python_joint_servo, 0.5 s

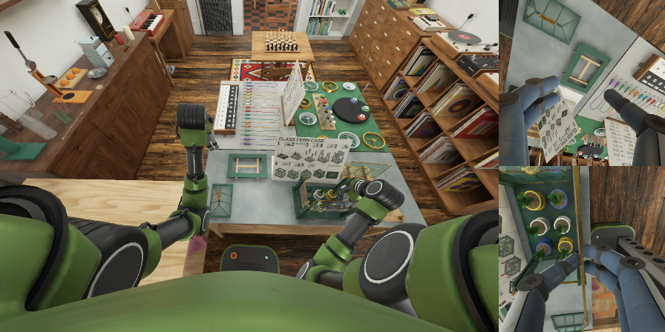R joints 38 -11 131 24 -92 145, 359 -391 274, -7 1 -100, -100 -6 7, 0, tips 0 -7 145, 12 7 146, -12 6 146. L joints -5 17 127 -14 -101 -155, 550 188 427, 13 -12 -98, 90 42 6, 55, tips 0 36 145, 12 -36 147, -12 -36 146. Torso joints 816. Base. Camera 101 3 986, 51 3 -86, 5 -100 0
right.servo_j([0.671, -0.184, 2.284, 0.414, -1.606, 2.533])
right.gripper.move(0.000)
right.move_thumb(0.000, -0.007, 0.145)
right.move_index(0.012, 0.007, 0.146)
right.move_middle(-0.012, 0.006, 0.146)
left.servo_j([-0.093, 0.293, 2.216, -0.249, -1.757, -2.697])
left.gripper.move(0.055)
left.move_thumb(0.000, 0.036, 0.145)
left.move_index(0.012, -0.036, 0.147)
left.move_middle(-0.012, -0.036, 0.146)
torso.move(0.816)
base.move(0.000, 0.000, 0.000)

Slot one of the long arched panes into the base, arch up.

right.servo_j([0.673, -0.261, 2.082, 0.431, -1.346, 2.417])
right.move_thumb(0.000, 0.010, 0.136)
right.move_index(0.012, -0.009, 0.137)
right.move_middle(-0.012, -0.015, 0.134)
left.move_thumb(0.000, 0.037, 0.145)
